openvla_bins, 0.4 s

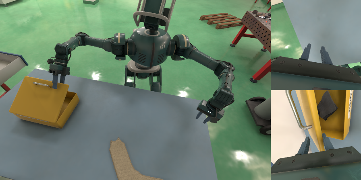R -443 -21 715, -18 98 8, 10 -7 99, 42. L 376 165 709, -6 65 76, -79 -49 36, 34. Base. Camera 735, 6 -65 -76

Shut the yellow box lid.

128 142 169 119 127 130 97 128 128 128 128 128 128 78 128 128 128
